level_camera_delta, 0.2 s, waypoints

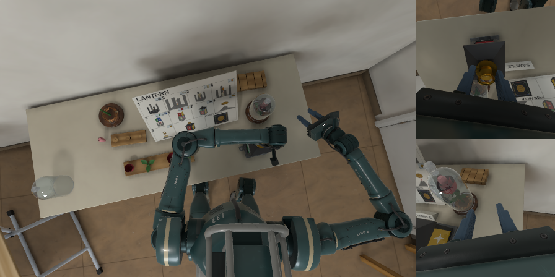R 409 978 209, -41 64 65, 85 0 53, 42. L 227 980 94, 0 100 0, -99 0 11, 39. Base. Camera 1922, 0 99 11, 100 0 0

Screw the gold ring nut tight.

R499500500 L500500500499400500500 B500500500
